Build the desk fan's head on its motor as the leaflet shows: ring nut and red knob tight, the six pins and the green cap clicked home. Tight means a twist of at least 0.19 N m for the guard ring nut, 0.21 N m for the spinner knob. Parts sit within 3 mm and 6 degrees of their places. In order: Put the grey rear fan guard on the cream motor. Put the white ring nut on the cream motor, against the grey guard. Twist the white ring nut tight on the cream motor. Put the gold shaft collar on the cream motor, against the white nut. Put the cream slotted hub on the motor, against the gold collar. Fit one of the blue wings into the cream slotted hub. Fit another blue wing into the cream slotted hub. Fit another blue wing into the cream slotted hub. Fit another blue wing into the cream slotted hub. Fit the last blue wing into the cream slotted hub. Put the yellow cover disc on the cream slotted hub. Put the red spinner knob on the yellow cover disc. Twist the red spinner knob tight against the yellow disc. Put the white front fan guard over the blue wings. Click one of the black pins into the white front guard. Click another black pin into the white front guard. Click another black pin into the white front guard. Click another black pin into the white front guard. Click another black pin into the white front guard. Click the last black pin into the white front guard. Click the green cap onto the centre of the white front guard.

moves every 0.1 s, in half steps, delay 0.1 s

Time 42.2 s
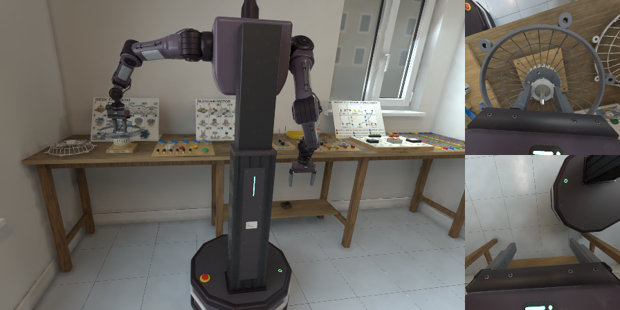C518 R597638543500600500401500487110e570530477 L344583591500600500405500531045e391480541

L503500497500612500500
L503500497500612500500e500504504
L503500497500612500500
L503500497500612500500e501504503
L503500497500612500500
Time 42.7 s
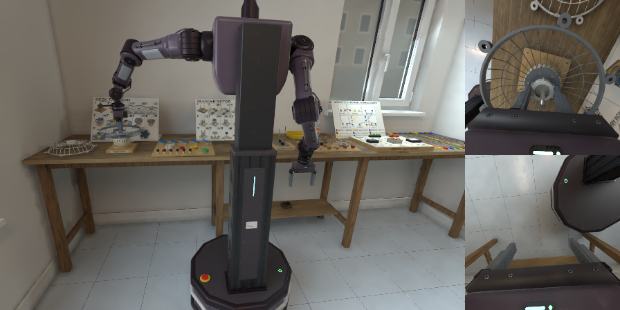C518 R597638543500600500401500487110e570529477 L344584591500600500481500598045e391480542

L503500497500612500500e501502503
L503500497500612500500
L503500497500612500500e499506502
L503500497500612500500
L503500497500612500500e498502504
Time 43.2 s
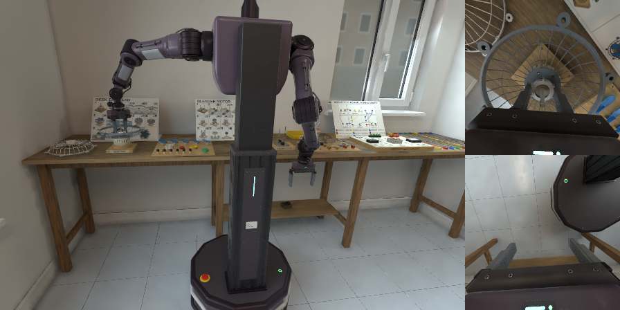C518 R597638543500600500401500487110e570529477 L344584591500600500583500556045e391480542

L503500497500612500500
L503500497500610500500e502506501
L503500497500612500500
L503500497500612500500e502504501
L503500497500604500515
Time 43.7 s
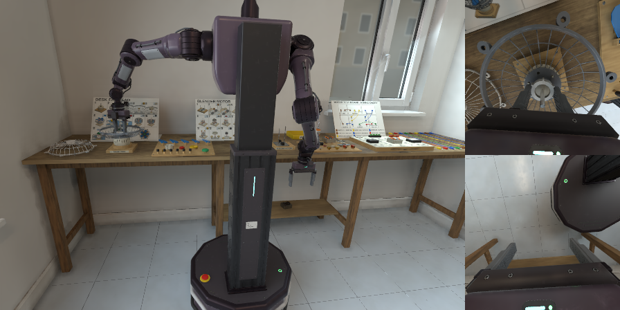C518 R597638543500600500401500487110e570529477 L344584591500600500590500456045e391480541

L503500497500564500500
L503500497500522500500
L503500497500504500500
hold
hold
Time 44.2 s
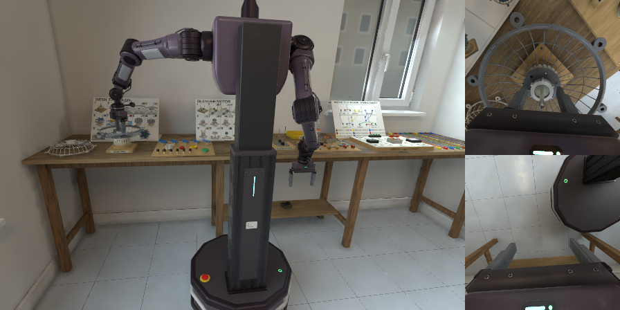C518 R597638543500600500401500487110e570529477 L344584591500600500573500432060e391479541

L501496498500490500500
L501496498500450500500
L503496499500408500500
L503498499500390500500
L501498498500386500500
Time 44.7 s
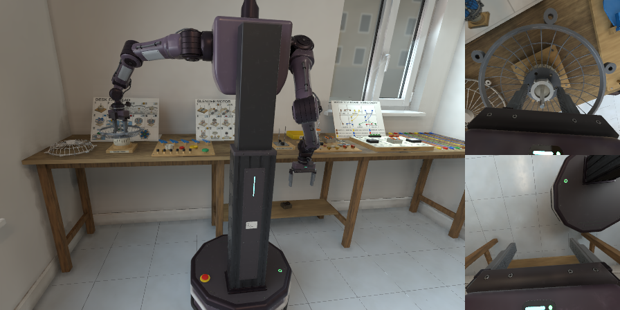C518 R597638543500600500401500487110e570529477 L344584591500600500596500472060e391481541

L503498499500386500500
L503496497500386500500
L503496497500384500500
L503498497499384502500
L503498499499386502500
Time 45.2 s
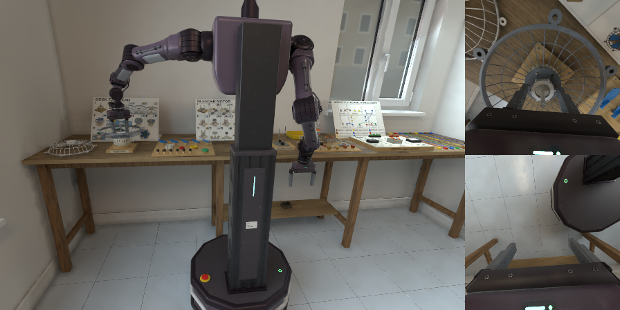C518 R597638543500600500401500487110e570529477 L344584591500600500569500573060e391485541

L503498499500386500500
L503498499500386500500
L503498497500386500500
L503496497500386500500
L503496497500386500500
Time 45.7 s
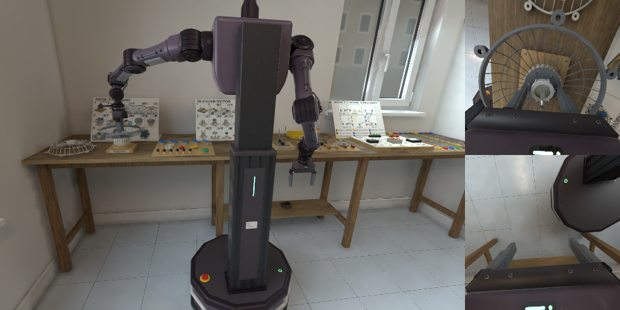C518 R597638543500600500401500487110e570529477 L344584591500600500468500595060e392488541

L503498499500384500500
L503498499500384500500
L503498499500386500500
L503498497500386500500
L503496497500386500500
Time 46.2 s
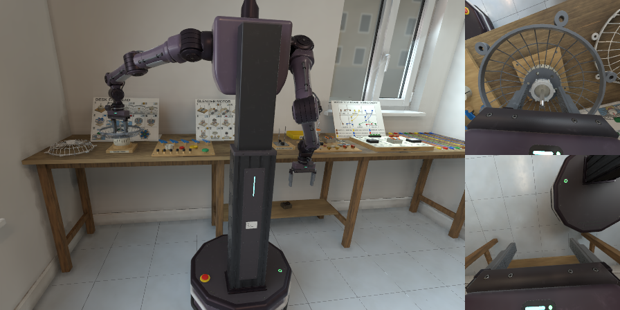C518 R597638543500600500401500487110e570529477 L344584591500600500401500515060e392491541

L503496497500386500500
L503498499500386500500
L503498497500386500500
L505498498500384500500e501502498
L503496497500392500460
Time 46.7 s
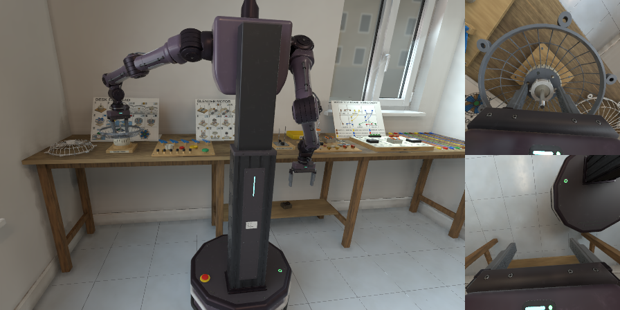C518 R597638543500600500401500487110e570529477 L344584591500600500441500419060e393493541

L503496499500434500460
L503498499500478500460
hold
L503496499502500501460
L503498497502500501490
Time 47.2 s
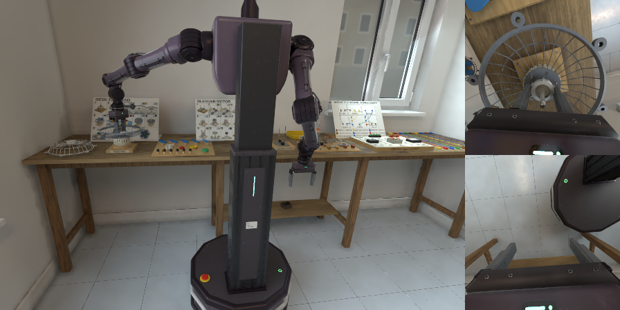C518 R597638543500600500401500487110e570529477 L344584591500600500478500403045e393494541

L503498497500500500490
L503498497500500500490
hold
hold
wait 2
L503498497500546500500
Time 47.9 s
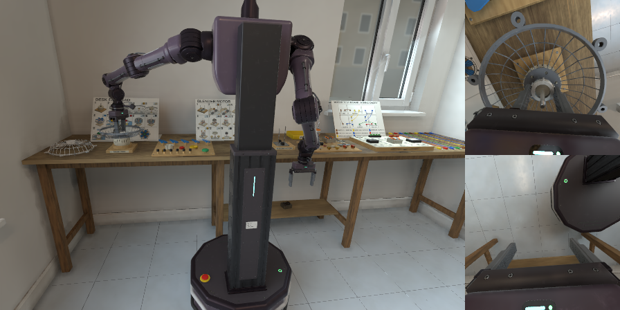C518 R597638543500600500401500487110e570529477 L344584591500600500478500402045e393494540

L503498497500592500500
L503498497500610500500
L503498497500610500500
L503498497500610500500
L503498497500610500500
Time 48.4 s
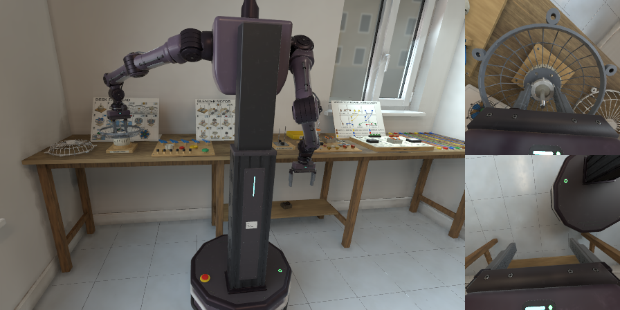C518 R597638543500600500401500487110e570529477 L344584591500600500417500445045e393492541

L503498497500610500500
L503498497500610500500
L503498497500610500500
L503498497500610500500
L503498497500610500500
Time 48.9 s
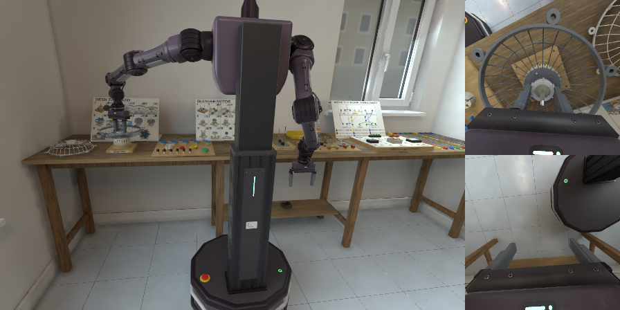C518 R597638543500600500401500487110e570529477 L344584591500600500410500544045e392490541

L503498497500610500500
L503498497500610500500e498484506
L503498497500610500500
L503498497500610500500
L503498497500610500500
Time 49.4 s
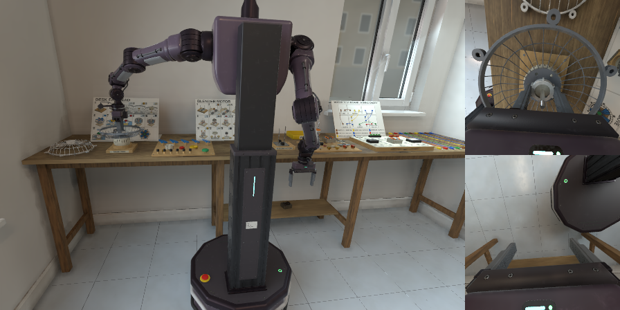C518 R597638543500600500401500487110e570529477 L344584591500600500493500600045e391487541

L503498497500608500500
L503498497500610500500
L503498497500610500500
L503498497500610500500
L503498497500610500500
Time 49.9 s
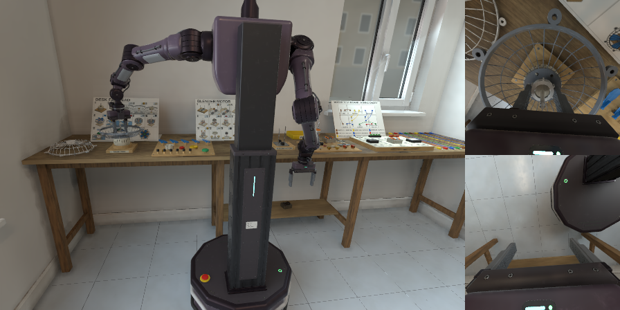C518 R597638543500600500401500487110e570529477 L344584591500600500583500556045e391484541

L503498497500610500500
L503498497500610500500
L503498497500602500515
L503498497500564500500
L503498497500522500500
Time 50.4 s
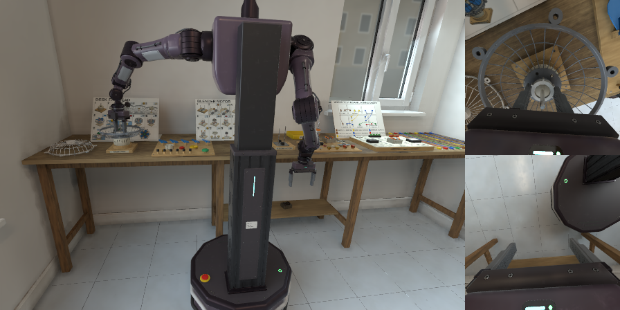C518 R597638543500600500401500487110e570529477 L344584591500600500591500459045e391481541

hold
hold
hold
L502496501500490500500
L502496501500452500500
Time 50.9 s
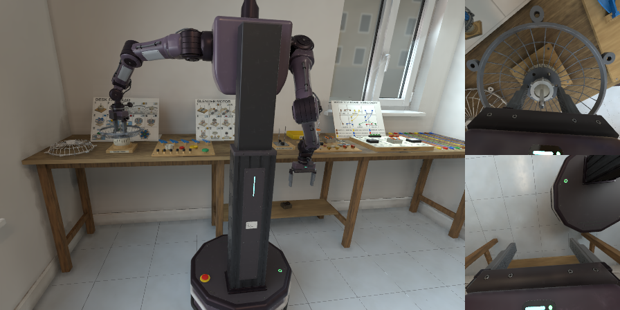C518 R597638543500600500401500487110e570529477 L344584591500600500587500451060e391481542

L503496499500408500500
L502498496500388500500
L502498496499386502500
L503498499500386500500
L503496499500384500500
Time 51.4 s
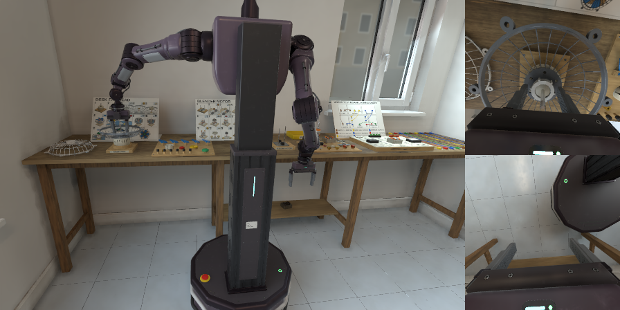C518 R597638543500600500401500487110e570529477 L344584591500600500596500527060e391484541

L503498497500386500500
L503498499500386500500
L503498497500386500500
L503498497500386500500
L503496499499384502500
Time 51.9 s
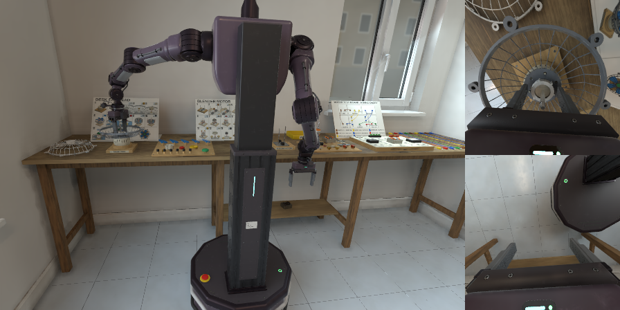C518 R597638543500600500401500487110e570529477 L344584591501600500510500599060e392488541

L503496499500384500500
L503498499500386500500e503504503
L503498497500386500500
L503496499500386500500
L503498497500386500500
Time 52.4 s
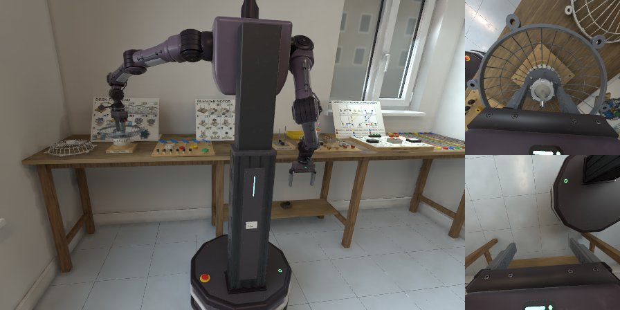C518 R597638543500600500401500487110e570530477 L344584591500600500423500564060e392489540

L505498498500384500500
L503498497500384500500
L503498497500386500500
L503498497500386500500
L501496498500386500500
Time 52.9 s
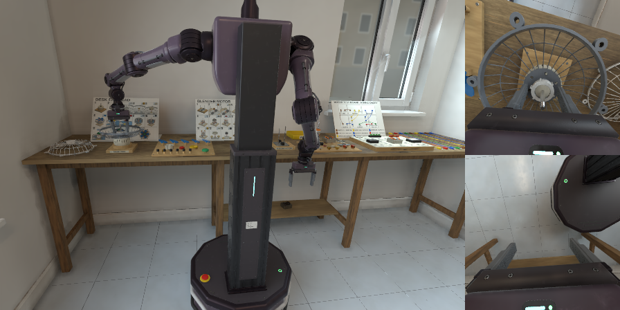C518 R597638543500600500401500487110e570529477 L344584591500600500408500461060e392492540

L503496499500386500500
L505498498500384500500
L503498497500392500460
L503496499502434501460
L503498497502478501460
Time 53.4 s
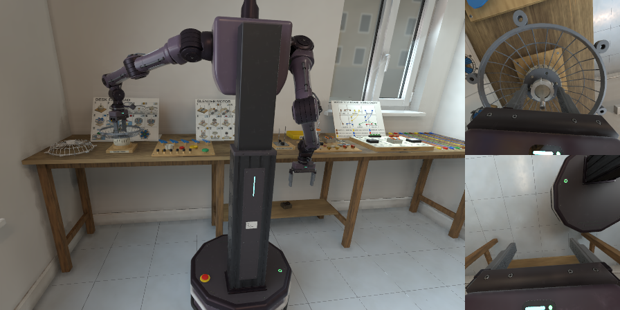C518 R597638543500600500401500487110e570529477 L344584591500600500496500400060e393495540

L502496496500496500460
L502498496500500500490
L503498497500502500490
L503498497500502500490
hold
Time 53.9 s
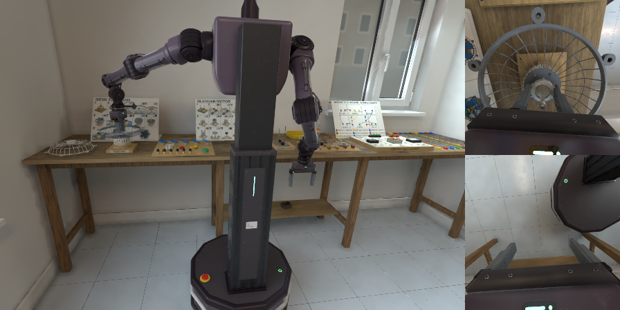C518 R597638543500600500401500487110e570529477 L344584591500600500500500400045e393495540

L503498497500500500500
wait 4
L502498496500548500500
L502498496500596500500
L503498497500612500500
L503498499500614500500
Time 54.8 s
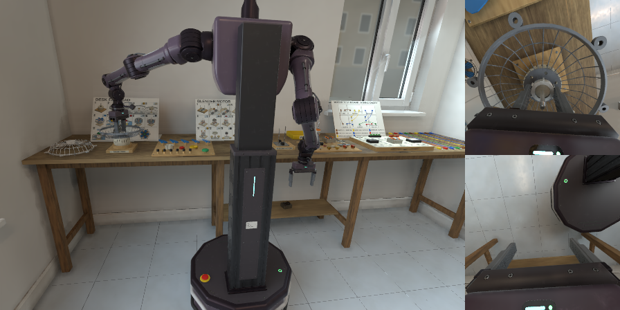C518 R597638543500600500401500487110e570529477 L344584591500600500465500406045e393494540

L503498499500616500500
L503498499500616500500
L503498497500614500500e498486504
L503498497500614500500
L503498497500614500500
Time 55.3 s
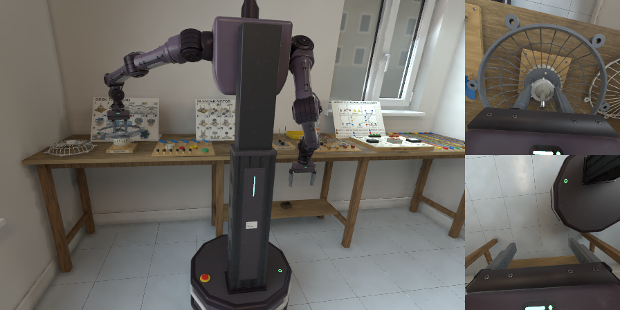C518 R597638543500600500401500487110e570529477 L344584591500600500400500498045e392491541

L503498497500614500500
L503498497500616500500
L503498497500616500500
L503498497500614500500
L503498497500614500500
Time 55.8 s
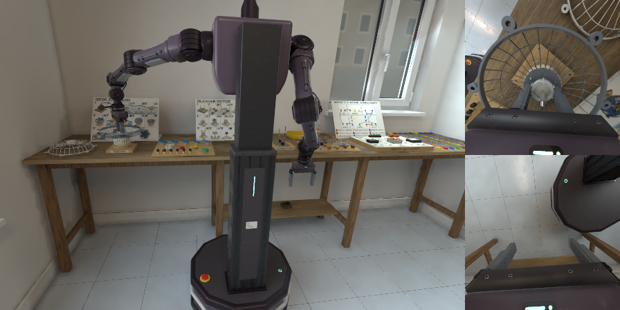C518 R597638543500600500401500487110e570529477 L344585591500600500452500588045e392489541

L503498497500614500500
L503498497500614500500
L503498497500614500500
L503498497500614500500
L503498497500614500500
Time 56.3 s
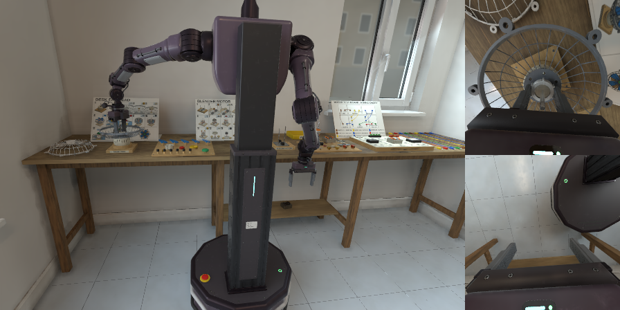C518 R597638543500600500401500487110e570529477 L344585591500600500555500584045e391486541

L503498497500614500500
L503498497500616500500e498482506
L503498497500616500500
L503498497500614500500
L503498497500606500515
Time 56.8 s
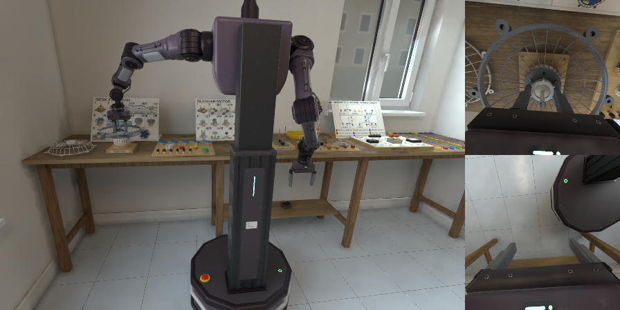C518 R597638543500600500401500487110e570530477 L344585591500600500600500501045e391482542

L503498497500566500500
hold
hold
L503498497500500500500
hold
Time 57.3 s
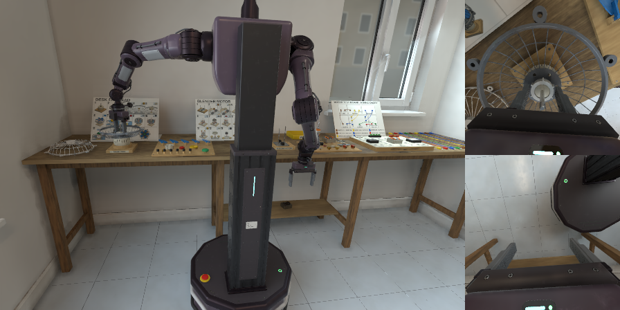C518 R597638543500600500401500487110e570529477 L344585591500600500588500452059e391481542

L501496498500492500500
L503496499500450500500
L503496499500408500500
L501498498500390500500
L503498499500386500500
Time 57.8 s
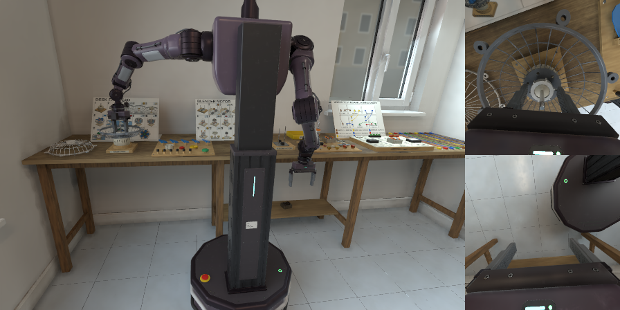C518 R597638543500600500401500487110e570529477 L344585591500600500600500496060e391483542

L503498499499384502500
L503498497499384502500
L503498497500386500500
L501496498500386500500
L503496499500386500500
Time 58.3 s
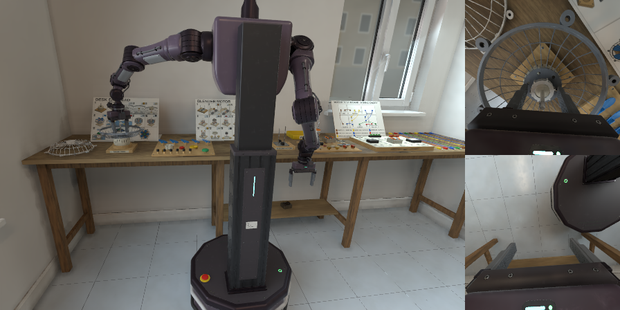C518 R597638543500600500401500487110e570529477 L344585591500600500549500587060e392487542

L503498499500386500500
L503498497500386500500
L503498497500384500500
L503496497500384500500
L503498499500386500500
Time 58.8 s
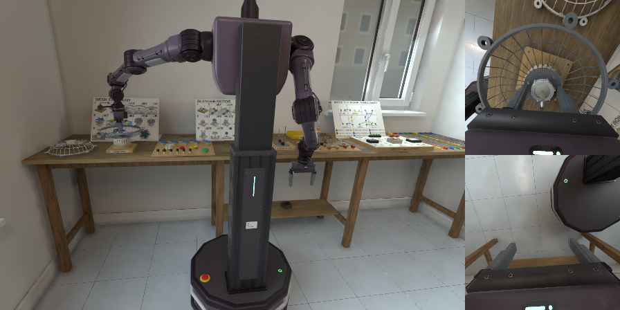C518 R597638543500600500401500487110e570529477 L344585591501600500455500589060e392489541

L503498497500386500500
L504498500500386500500
L502496496500386500500
L503496497500386500500
L503496497500384500500
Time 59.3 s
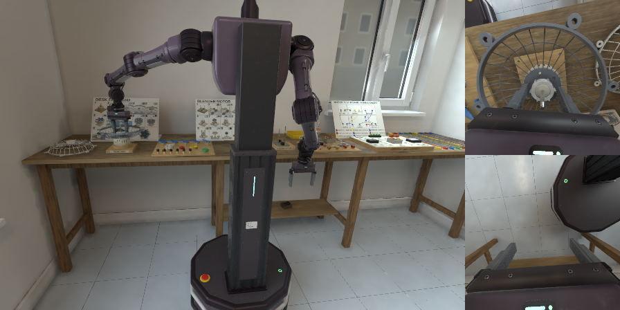C518 R597638543500600500401500487110e570529477 L344585591500600500400500502060e392492540

L503498499500384500500
L503498499500386500500
L505498498500386500500
L503498497500386500500e502500505
L503498497500394500460
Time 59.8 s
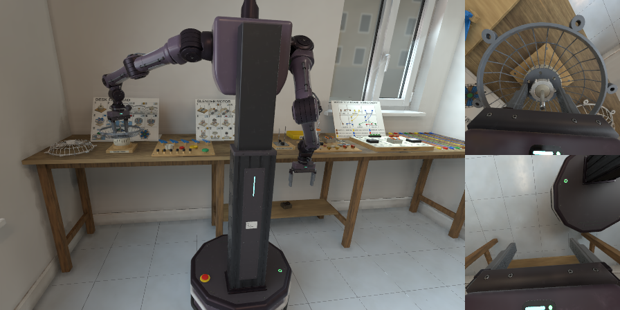C518 R597638543500600500401500487110e570529477 L344585591500600500453500412060e393495540

L503496499500434500460
L503498497500476500460
hold
hold
L501496498500500500460
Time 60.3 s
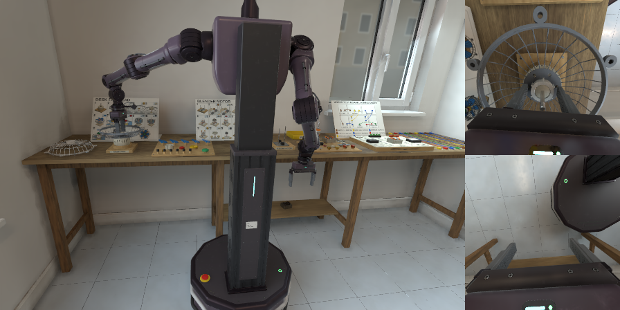C518 R597638543500600500401500487110e570529477 L344585591500600500503500400053e393495541

L502496496500500500490
L503496497500500500490
L503496497500500500490
hold
hold
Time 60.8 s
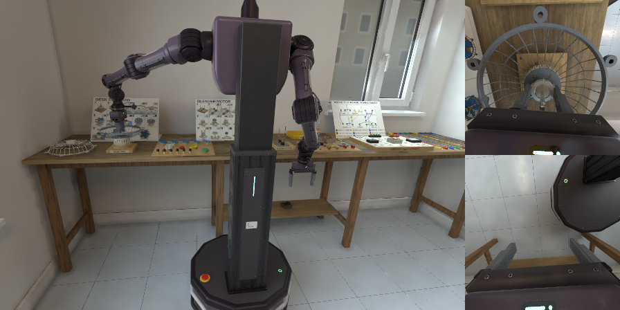C518 R597638543500600500401500487110e570529477 L344585591500600500503500400045e393494541

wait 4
L502496496500548500500
L503496497500596500500
L503496497502614501500
L503496497502614501500
L503496497500614500500
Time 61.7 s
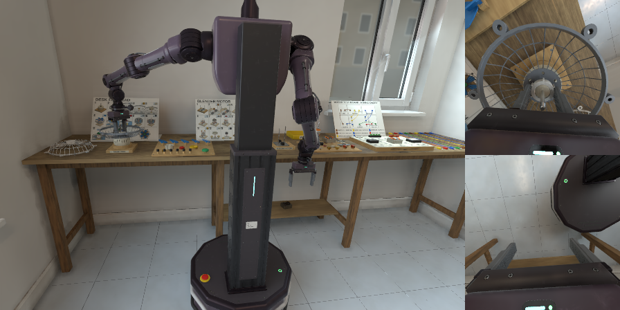C518 R597638543500600500401500487110e570529477 L344585591500600500448500415045e393494541

L503496499500614500500
L503496499500614500500
L503496499500614500500
L503496497500614500500
L503496497500614500500
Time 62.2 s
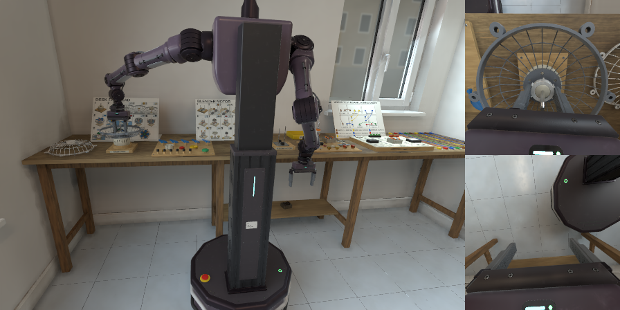C518 R597638543500600500401500487110e570529477 L344585591500600500400500506045e393492541

L503496497500614500500
L503496497500612500500
L503496497500614500500
L503496497500606500500
L503496497500566500500
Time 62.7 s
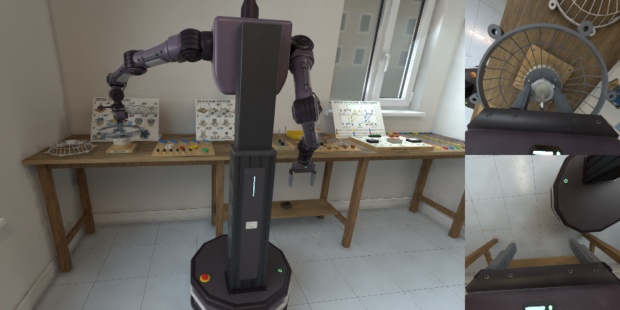C518 R597638543500600500401500487110e570529477 L344585591500600500467500595045e392489541

hold
L503496497500504500500
hold
hold
L503496497500520500500
L503496497500536500500e500490504
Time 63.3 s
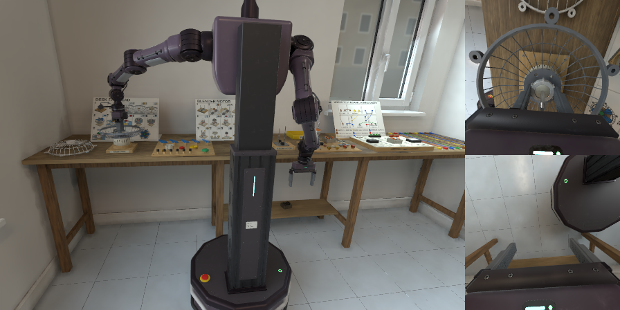C518 R597638543500600500401500487110e570529477 L344585591500600500485500599045e392489541

L503496497500542500500
L503496497500542500500
L503496497500542500500
L503496497500542500500
L503496497500542500500
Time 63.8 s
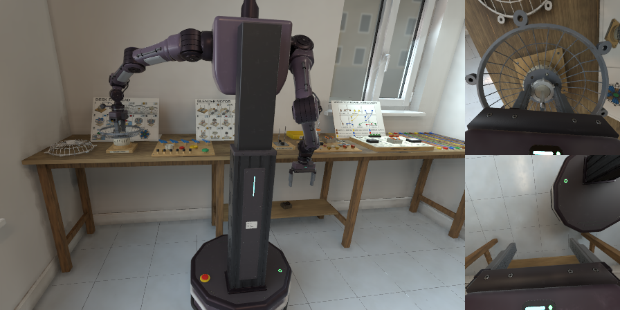C518 R597638543500600500401500487110e570529477 L344585591500600500526500596045e392487541

L503496497500540500500
L503496497500540500500
L503496497500546500500
L503498497500496500500
hold
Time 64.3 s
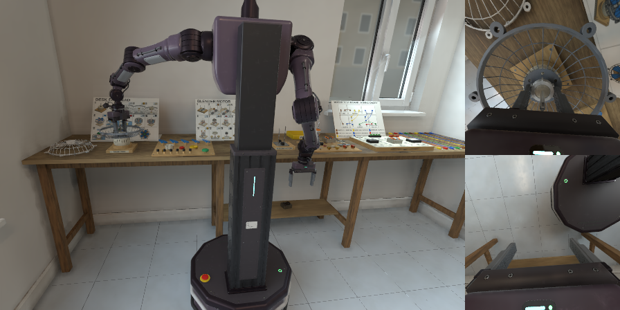C518 R597638543500600500401500487110e570529477 L344585591501600500546500589045e392486542

hold
hold
hold
L503498497500510500500
L503498497500518500500
L503498497500522500500
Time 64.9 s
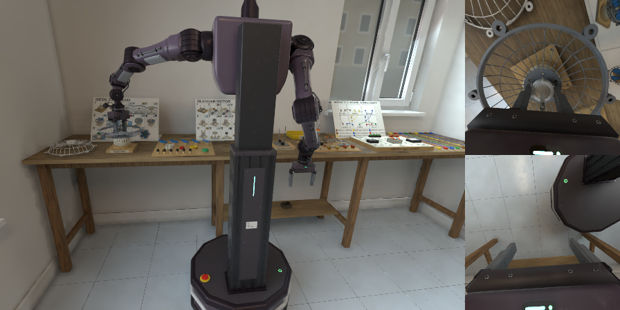C518 R597638543500600500401500487110e570529477 L344585591500600500543500590045e392487542

L503498497500524500500
hold
hold
L503498497500522500515
hold
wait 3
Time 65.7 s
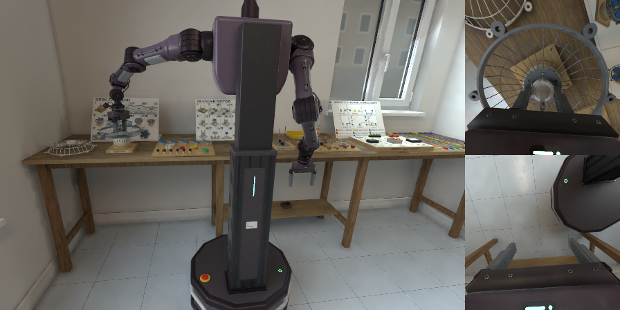C518 R597638543500600500401500487110e570529477 L344585591500600499545500589057e392487542

L503496499
hold
hold
hold
L503484497
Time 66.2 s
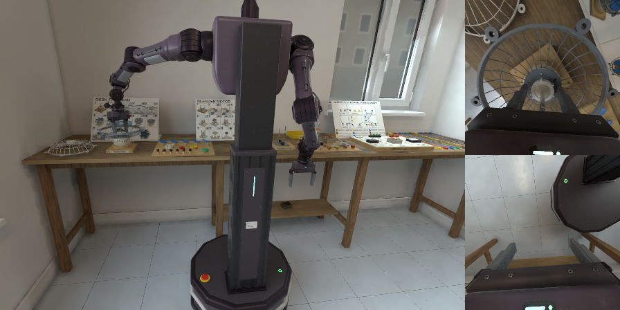C518 R597638543500600500401500487110e570529477 L344585591501600500552500585060e392486542

L503466497
L503442499
L505428498
L512436496502492501500
L525456493500482500500
